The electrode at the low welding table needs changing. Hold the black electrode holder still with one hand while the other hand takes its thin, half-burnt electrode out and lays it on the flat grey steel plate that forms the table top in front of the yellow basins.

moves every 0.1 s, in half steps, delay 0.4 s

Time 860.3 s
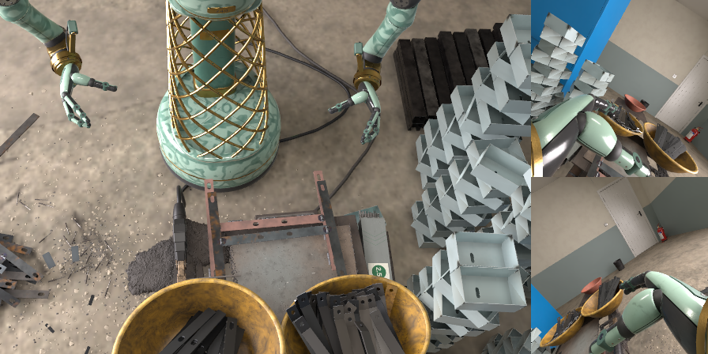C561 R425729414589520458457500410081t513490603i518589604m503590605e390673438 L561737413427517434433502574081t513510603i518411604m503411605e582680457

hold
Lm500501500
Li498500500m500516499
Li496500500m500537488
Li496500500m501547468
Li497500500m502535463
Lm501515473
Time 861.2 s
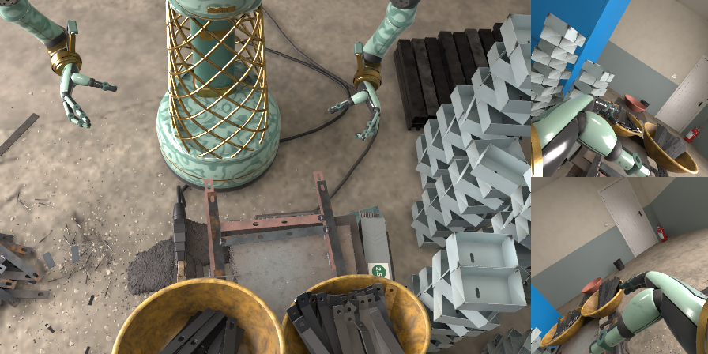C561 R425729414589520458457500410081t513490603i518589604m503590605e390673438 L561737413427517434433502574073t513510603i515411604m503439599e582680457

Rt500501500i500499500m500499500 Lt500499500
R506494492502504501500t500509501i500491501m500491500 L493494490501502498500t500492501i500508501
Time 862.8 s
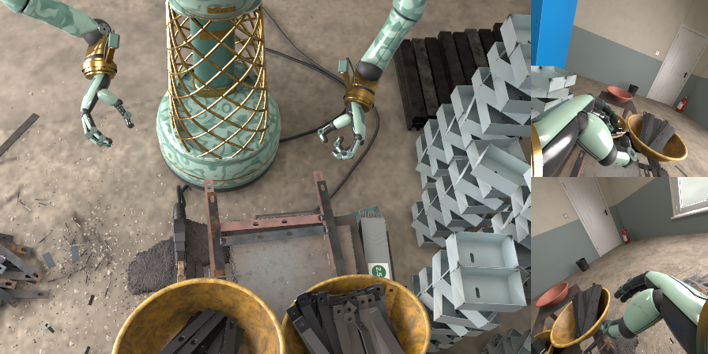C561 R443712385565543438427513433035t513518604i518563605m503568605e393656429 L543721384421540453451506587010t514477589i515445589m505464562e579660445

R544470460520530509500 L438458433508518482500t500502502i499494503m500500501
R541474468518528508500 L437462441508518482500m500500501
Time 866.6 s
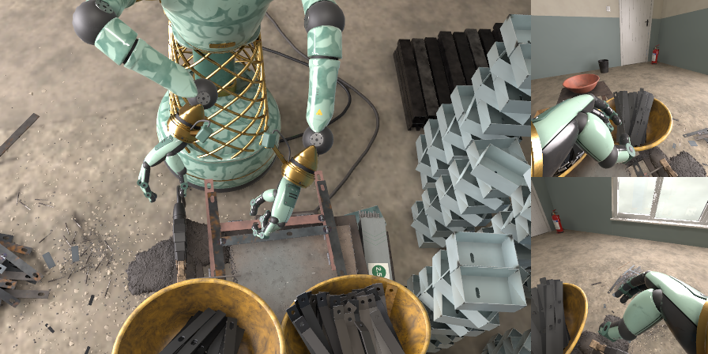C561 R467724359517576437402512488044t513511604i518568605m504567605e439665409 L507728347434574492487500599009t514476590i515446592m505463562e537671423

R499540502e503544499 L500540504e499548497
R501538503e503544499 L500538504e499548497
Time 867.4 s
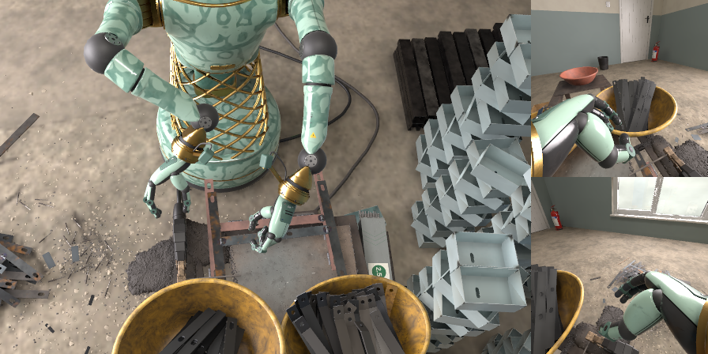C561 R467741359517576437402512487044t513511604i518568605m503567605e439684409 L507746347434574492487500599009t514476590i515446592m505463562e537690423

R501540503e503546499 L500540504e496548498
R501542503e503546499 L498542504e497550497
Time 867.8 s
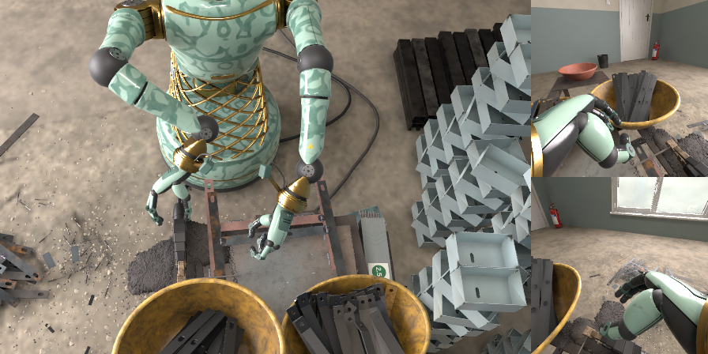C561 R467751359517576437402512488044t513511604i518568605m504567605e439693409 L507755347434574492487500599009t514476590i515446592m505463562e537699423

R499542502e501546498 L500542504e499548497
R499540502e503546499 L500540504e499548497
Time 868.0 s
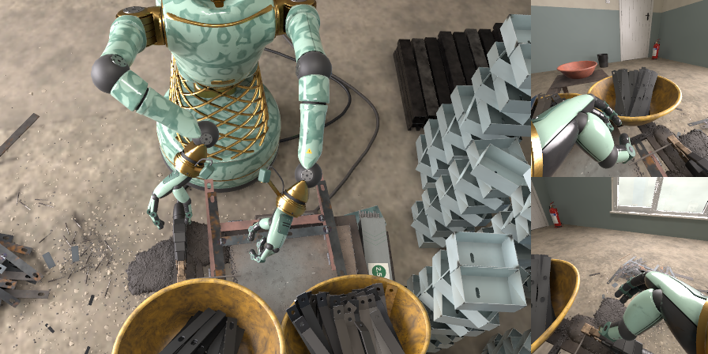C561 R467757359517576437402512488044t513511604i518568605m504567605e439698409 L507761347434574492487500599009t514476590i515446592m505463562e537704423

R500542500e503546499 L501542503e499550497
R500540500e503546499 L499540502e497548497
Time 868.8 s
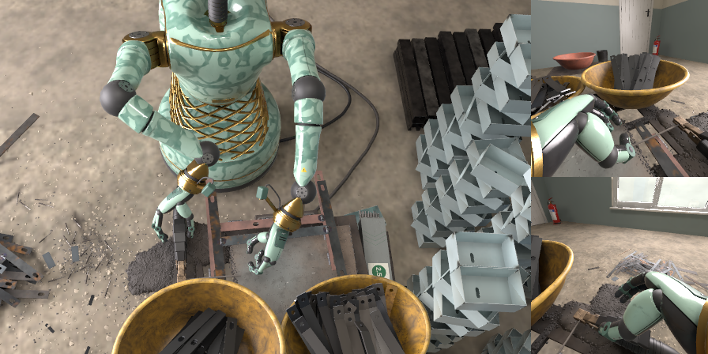C561 R467775359517576437402512487044t513511604i518568605m504567605e439716409 L507779347434574492487500599009t514476590i515446592m505463562e537723423

hold
hold
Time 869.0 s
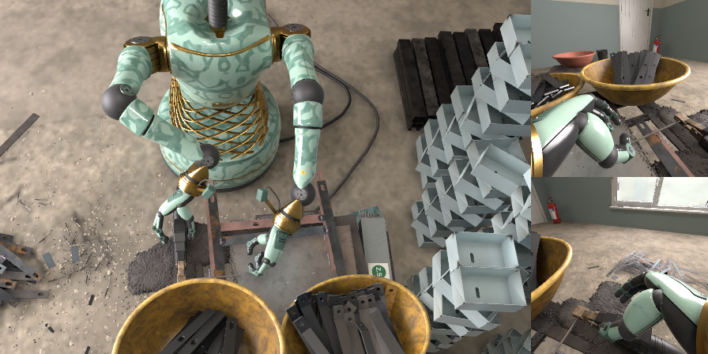C561 R467778359517576437402512488044t513511604i518568605m504567605e438719409 L507782347434574492487500599009t514476590i515446592m505463562e537726423

R500510496
R500522489
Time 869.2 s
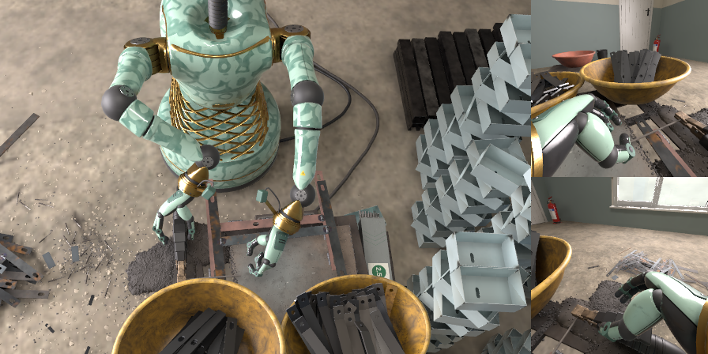C561 R467778359517576437402512487044t513511604i518568605m504567605e438720409 L507782347434574492487500599009t514476590i515446592m505463562e537726423

R501534483
R500540480500498500500
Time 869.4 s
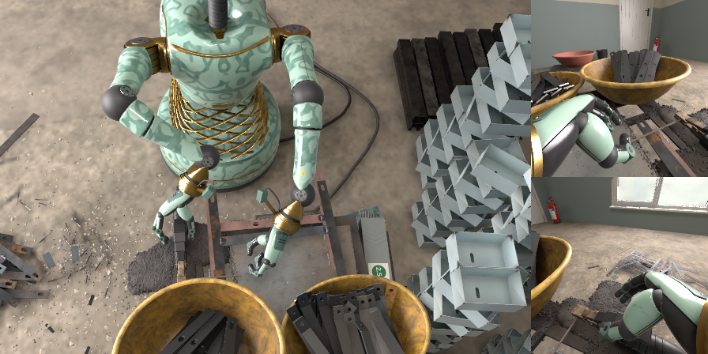C561 R467778359517576437402512487044t513511604i518568605m504567605e438720409 L507782347434574492487500599009t514476590i515446592m505463562e537726423

R500538485
R501532492
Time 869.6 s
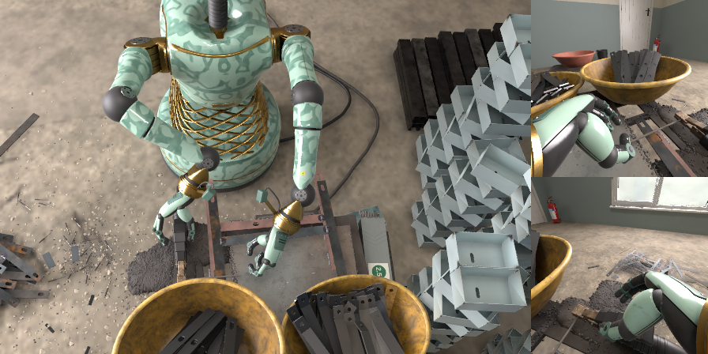C561 R467779359517576437402512488044t513511604i518568605m504567605e439720409 L507782347434574492487500599009t514476590i515446592m505463562e537726423

R501524498
R500518500
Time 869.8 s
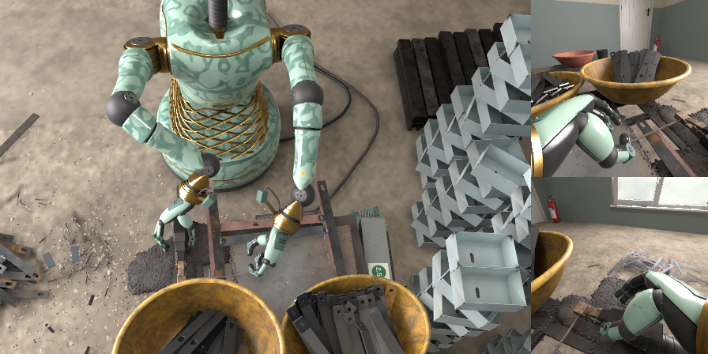C561 R467784356517576437402512487044t513511604i518568605m503567605e440723408 L507783347434574492487500599009t514476590i515446592m505463562e537726423

R499514502
R499508502
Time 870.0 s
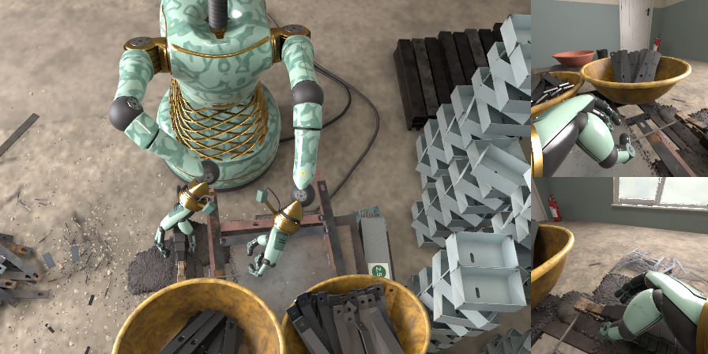C561 R467787354518576438402512487044t513511604i518568605m504567605e441726407 L507783347434574492487500599009t514476590i515446592m505463562e537726423

hold
hold
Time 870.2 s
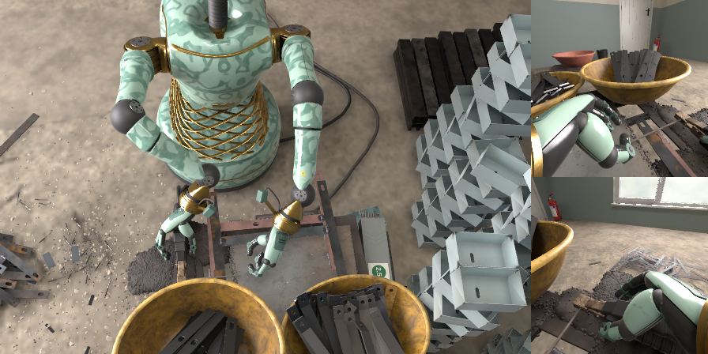C561 R467790354518576437402512487044t513511604i518568605m504567605e442728406 L507783347434574492487500599009t514476590i515446592m505463562e537726423

Rt500504500i500496500m500496500 L499500502
Rt500505500i500495500m500495500 L497502501
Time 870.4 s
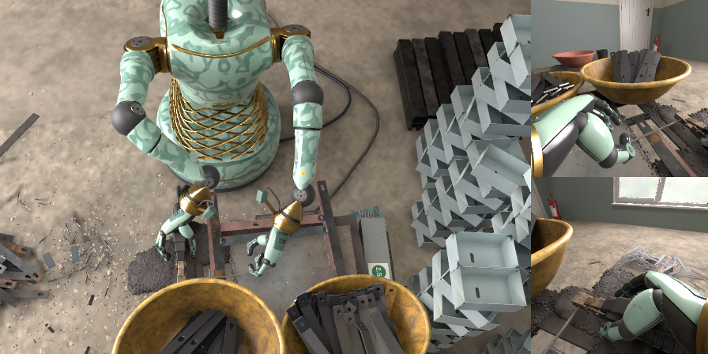C561 R467792354518576437402512487044t513511604i518568605m504567605e442729406 L507783347434574492487500599009t514476590i515446592m505463562e537726423

Rt500505500i500495500m500495500 L494506499499500497500
Rt500504500i500495500m500495500 L490508498500500496500
Rt500504500i500494500m500495500 L488508497500500496500
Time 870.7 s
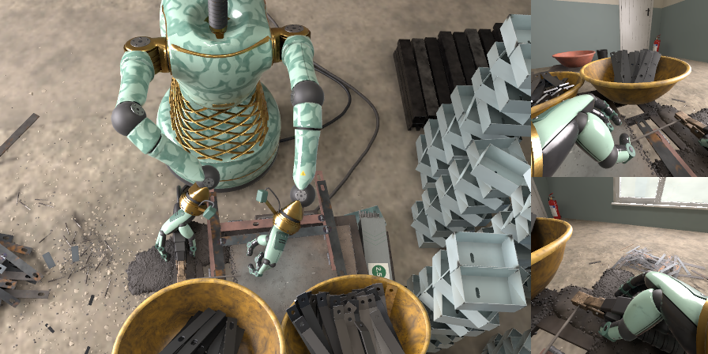C561 R467792354518576437402512487044t513511604i518568605m504567605e442729406 L507783347434574492487500599009t514476590i515446592m505463562e537726423

Rt500504500i500494500m500495500 L489510495500500496500
Rt500504500i500494500m500495500 L488512492501500494500
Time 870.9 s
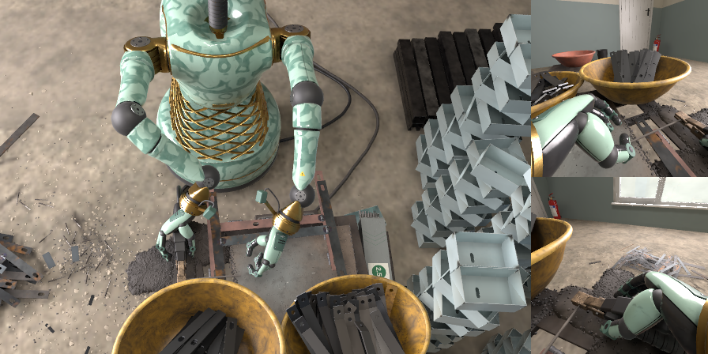C561 R467792354518576438402512487037t513514604i518564605m504564605e442729406 L507783347434575492487500599009t514476590i515446592m505463562e536727423

Rt500499500i500494500m500495500 L485514493501500494500
R499502502492500494500t500501500i500498500m500499500 L485512493501498494500
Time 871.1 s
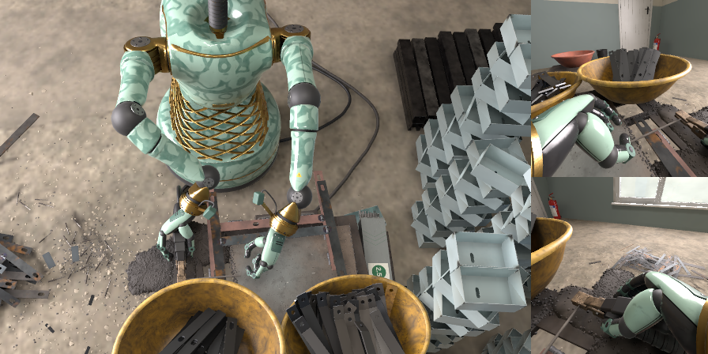C561 R467792354518576438402512487032t513517604i518561605m504561605e442729406 L506784346435576492487500599009t514476590i515446592m505463562e535727422

R498502504483500490500t501512498i500494498m500498499 L487512494501498494500
R498502504481500489500t502523494i499489496m500495498 L488510497500500496500
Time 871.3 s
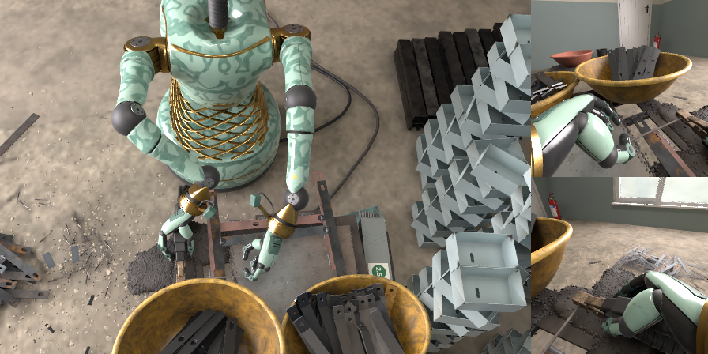C561 R467792354518576438402512487027t513518605i518557606m504558605e442729406 L505785345437577492487500599009t514476590i515446592m505463562e533729422

R498500504483500490500t502529490i499484494m500492497 L492506499
R498500504490500493500 L496502500501500498500
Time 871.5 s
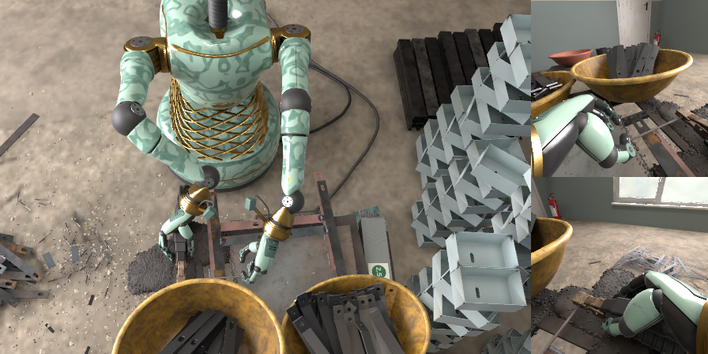C561 R467792354518575437402513487027t513516605i518555606m504556606e442729406 L503787344439579492487500599009t514476590i515446592m505463562e531731421

Rt502527490i500483493m500490496
hold
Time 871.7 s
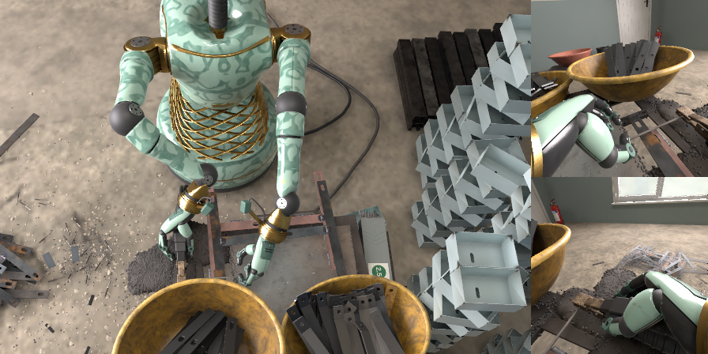C561 R467792354522570431402516485025t513518605i518555605m504556605e441729406 L502788343441580492487500599009t514476590i515446592m505463562e529734421

hold
hold
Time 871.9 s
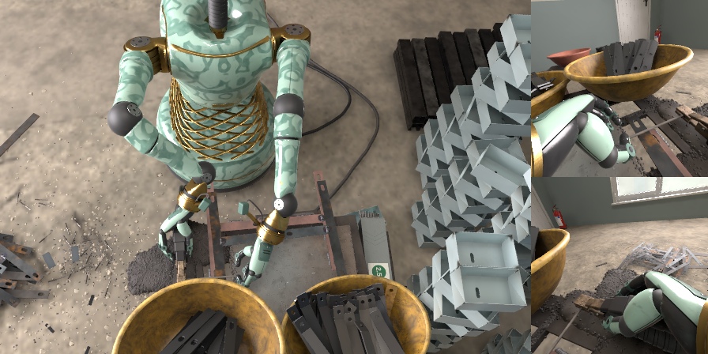C561 R467792354524565428403519484023t514520604i517555605m503556605e440729406 L501789343441581492487500599009t514476590i515446592m505463562e528736421

hold
hold
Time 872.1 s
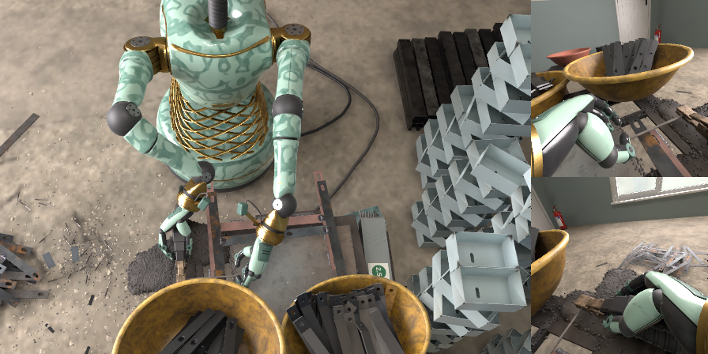C561 R467792354524564427403519484023t514520604i517555605m503556605e440729406 L501789343442581492487500599009t514476590i515446592m505463562e527736421

R499502502491500500500
R499502502483498499500
R501504503482498496500 L500500504
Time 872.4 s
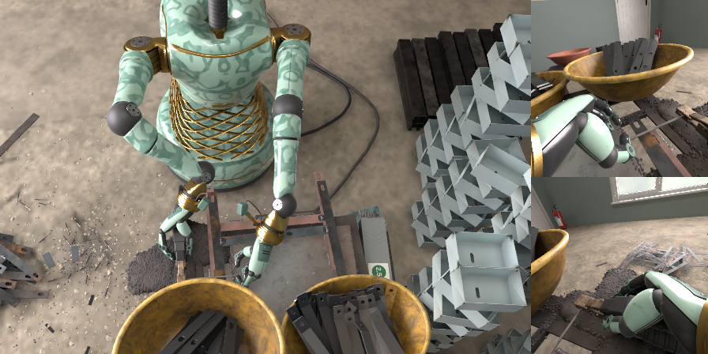C561 R467792354524565428403519485023t514520604i518554605m503556605e440729406 L501789343442581492487500599009t514476590i515446592m505463562e527736421

R501506503484500497500t499524492i498483494m501489497
hold
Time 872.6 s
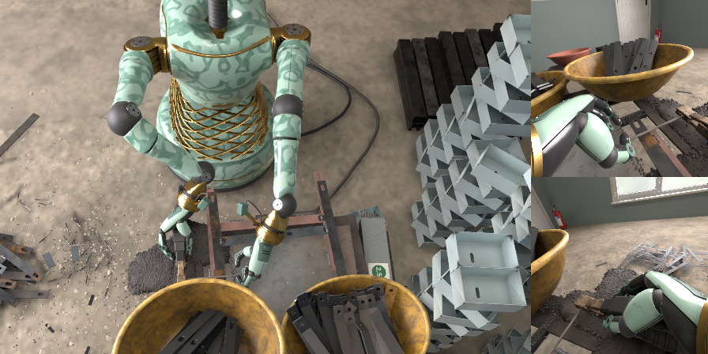C561 R467792354524564427403519484023t514520604i518554605m503556605e440729406 L501789343442581492487500599009t514476590i515446592m505463562e527736421

hold
Rt502524491m501491496
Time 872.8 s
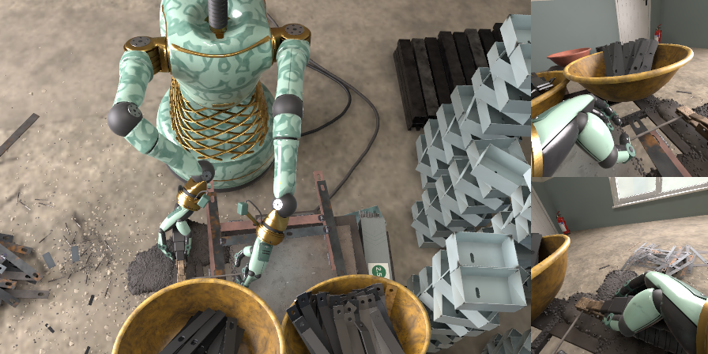C561 R467791354524561424403518483019t515523603i518553605m503555605e440729406 L501789343442581492487500599009t514476590i515446592m505463562e527736421

hold
hold
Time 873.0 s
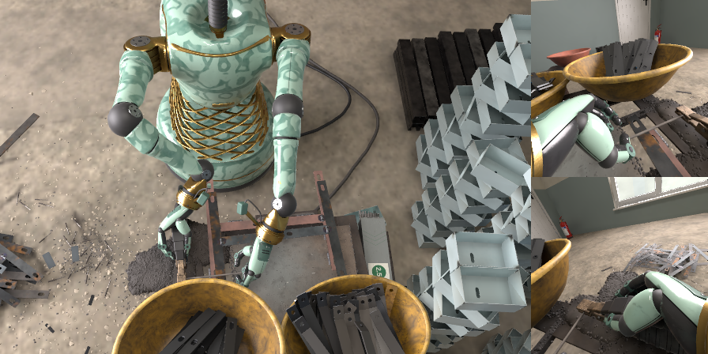C561 R467791354525556421403518482016t514524603i517550604m503554605e440730406 L501789343442581492487500599009t514476590i515446592m505463562e527736421

R504510502508500501500
R504508502518502504500
R504508500519502506500
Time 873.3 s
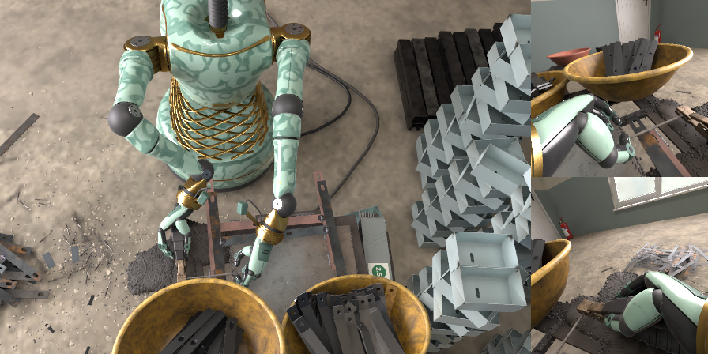C561 R467791354525556421403518482016t513524603i517550604m503554605e440730406 L501789343442581492487500599009t514476590i515446592m505463562e527736421

R504508502516500507500
R501508503511500505500
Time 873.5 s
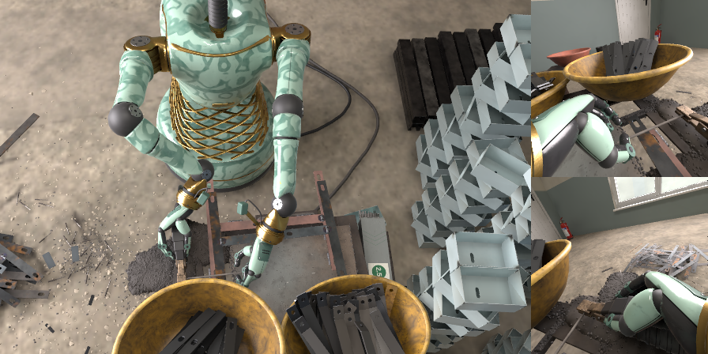C561 R467791354525556421403517482016t513524603i517550604m503554605e440730406 L501789343442581492487500599009t514476590i515446592m505463562e527737421

hold
R501510503
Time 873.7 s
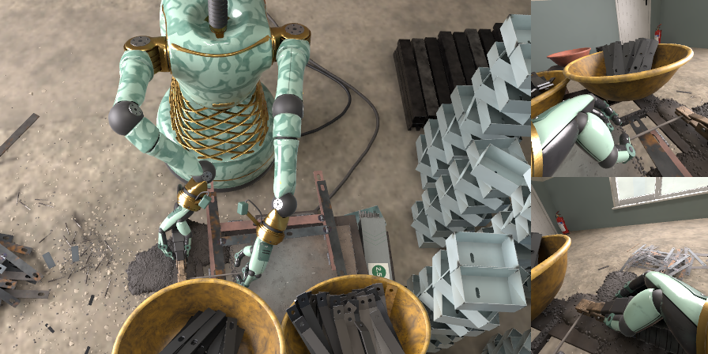C561 R467791354522564426403516484016t514524603i517550604m503554605e441729406 L501789343442581492487500599009t514476590i515446592m505463562e527737421

hold
Rt501518494i500489496m500493497 L501500503
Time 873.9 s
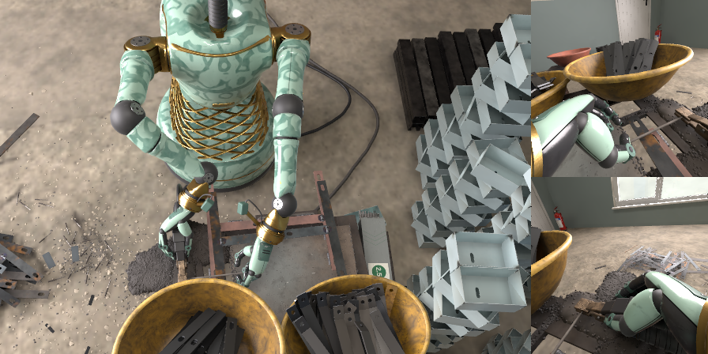C561 R467791354520568429402514485016t513524603i517550604m503555605e442729406 L501789343442581492487500599009t514476590i515446592m505463562e527736421

R503508503506500501500t500506499i500496499m500497499
R505508504510500502500t500499500i500501500m500501500
R503508503510500502500t500498500i499503500m500502500
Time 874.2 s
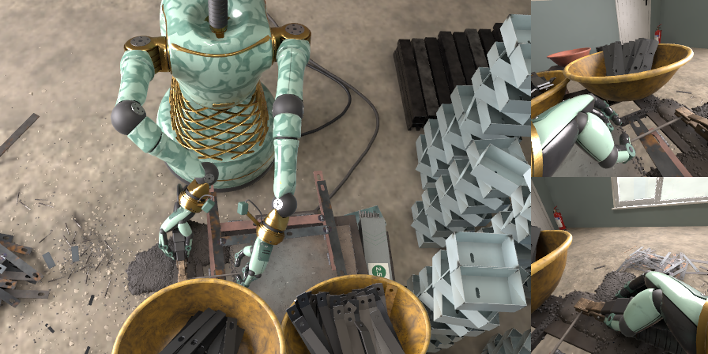C561 R467791354520568429402513485016t513524603i517550604m503555605e442729406 L501789343442581492487500599009t514476590i515446592m505463562e527737421

R501510503508500501500t500496500i499504500m500503500
R501512503506500501500t500495500i499506500m500504499
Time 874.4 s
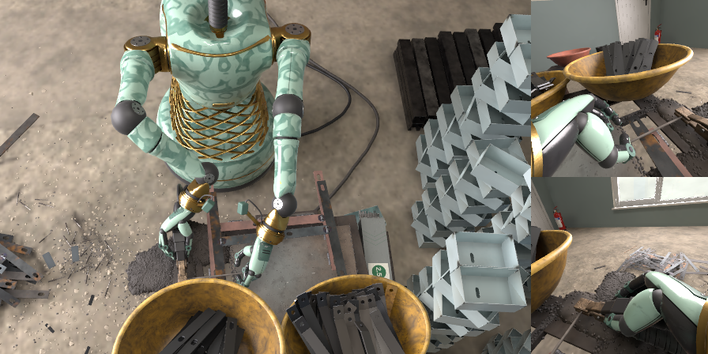C561 R467791354520568430402513485016t514524603i518550604m503555605e442729406 L501789343442581492487500599009t514476590i515446592m505463562e527736421

R501514503507500499500t499490501i500514502m500507500 L499500502
Rt498488501i499517502
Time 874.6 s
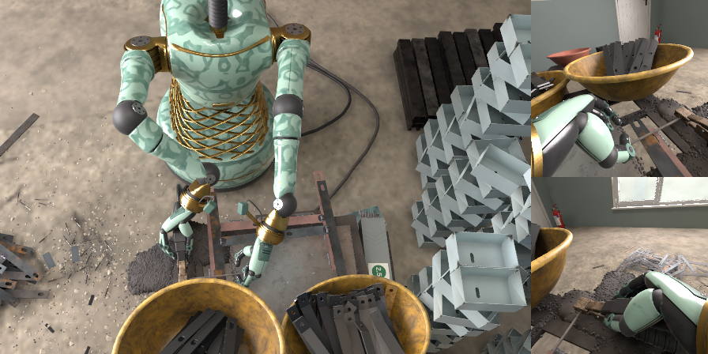C561 R468791354518571432402512486018t514523603i518550604m503556606e443729406 L501789343442581492487500599009t514476590i515446592m505463562e527736421

Rt495487502i500510501
R503508499t494487502i500502500
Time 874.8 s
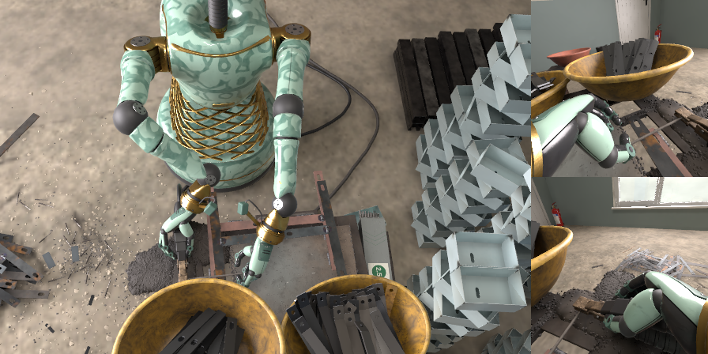C561 R468791354518572433402511486019t514522603i518551604m503558606e443729406 L501789343442581492487500599009t514476590i515446592m505463562e527736421

Rt492487501 L501500503
Rt491489501
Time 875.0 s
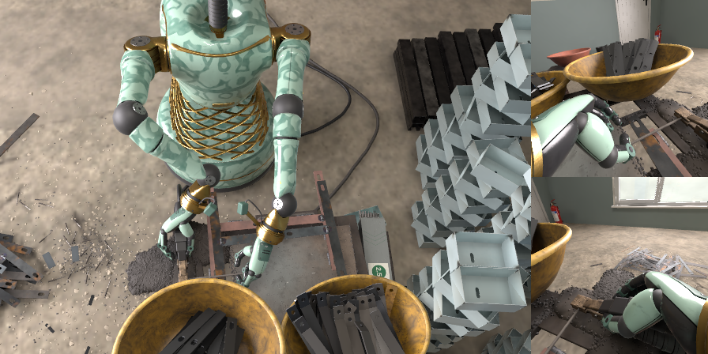C561 R467792355518573434402512486028t517521603i518560605m503562605e443729406 L501789343442581492487500599009t514476590i515446592m505463562e527736421

Rt490490500i500499500
Rt489491500
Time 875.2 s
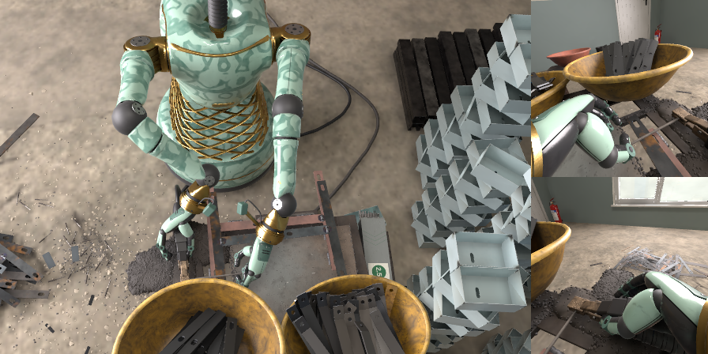C561 R467792355518573435402512486034t517518603i518566606m503564605e442729406 L501789343442581492487500599009t514476590i515446592m505463562e527737421

Rt498502500
Rt503507500
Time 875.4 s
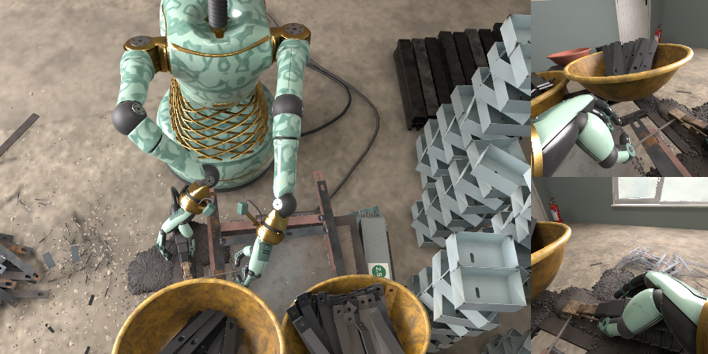C561 R467792354518573435402512486038t518515604i518565605m503564605e442729406 L501789343442581492487500599009t514476590i515446592m505463562e527737421

R499500502t504508500
Rt503505500 L500500504
